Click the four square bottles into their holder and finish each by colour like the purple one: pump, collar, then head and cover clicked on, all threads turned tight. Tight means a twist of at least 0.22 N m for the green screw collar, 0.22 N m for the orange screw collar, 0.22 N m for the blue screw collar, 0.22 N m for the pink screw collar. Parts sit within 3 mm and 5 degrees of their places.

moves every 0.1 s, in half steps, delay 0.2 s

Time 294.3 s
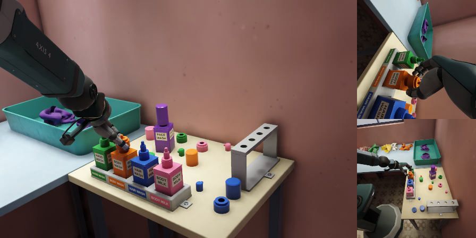C521 R455588447549584524456500590039t515520625i524574625m507573626e432496336

R502498501497504505500
R503498502494514513500t500506500i500495500m500494500
R505498503491526525500t500501500i500499500m500499500
R507498504488548545500t501506498i499498499m500497498
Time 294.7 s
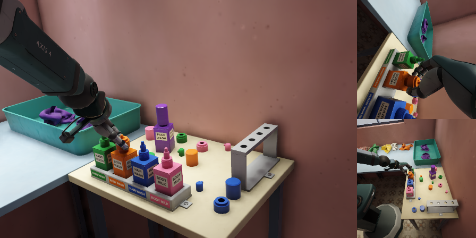C521 R455588447547586521459500591033t515522625i524570626m506570626e432496336

R508498505490570560500t502512497i499496499m500494498
R511498505496582564500t502515497i499494499m500493498
R512498500506586564500m500493498
R512500496516586560500m499492498
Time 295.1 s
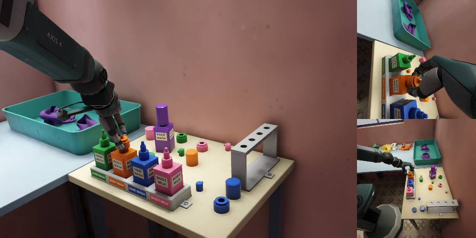C521 R455588447523597503491499600031t515524624i524569625m507570625e433496340

R512504493527586558500
R507506490539582558500
R506506487545572553500
R504506491532542532500
